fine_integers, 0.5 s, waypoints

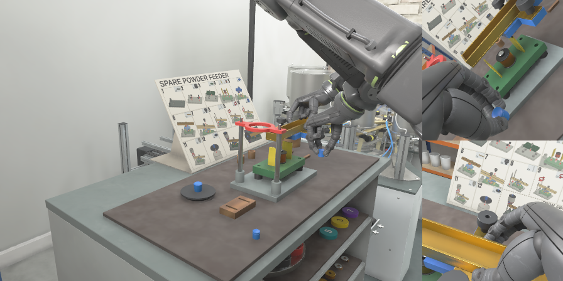R 499 -216 149, 2 53 -85, 100 1 3, 32, tips 13 17 104, 20 59 106, 6 64 106, -8 36 47, -18 35 43. L 354 -60 140, 6 0 -100, -99 14 -6, 6, tips 13 -30 104, 20 -49 105, 5 -48 105, -9 -36 47, -18 -35 43. Base. Camera 29 688 397, 64 -71 -29, -75 -67 0
49866,-21577,14911,-18999,-19268,-5730,3232,1276,1663,10447,1969,5926,10562,593,6384,10583,-839,3618,4697,-1832,3539,4284,35396,-6028,14034,-20343,23415,-627,611,1298,-2960,10438,2030,-4884,10526,524,-4778,10501,-880,-3624,4727,-1842,-3518,4303,0,0,0

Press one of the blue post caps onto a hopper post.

49775,-15272,15059,-18955,-19257,-5795,1717,1694,4695,9440,1802,4351,10071,464,4455,9803,-848,3648,4703,-1778,3459,4266,35352,-6030,14035,-20340,23416,-634,0,1419,-4251,10011,1870,-4128,10266,527,-4260,10276,-906,-3564,4684,-1810,-3520,4308,7,-8,-3
